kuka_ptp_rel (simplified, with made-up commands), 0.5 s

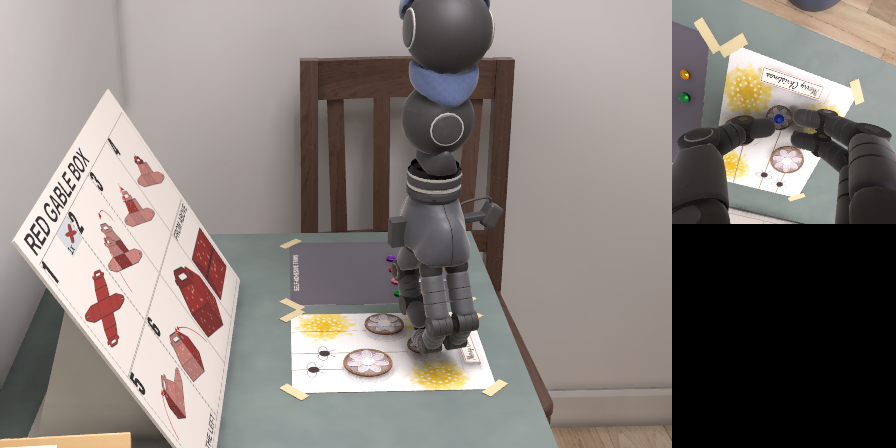R joints -47 128 20 124 -49 4 82, 582 -439 823, 0 0 -100, 42 91 0, 19, tips 0 -22 159, 15 20 160, -15 20 160. Torso joints 638. Base. Camera 1353 212 1426, -63 -66 -42, -73 69 1

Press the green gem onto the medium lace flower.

PTP_REL {A1 10.78, A2 -9.39, A3 -10.12, A4 0.82, A5 -3.95, A6 -0.97, A7 -13.21}
GRIP(18.0)
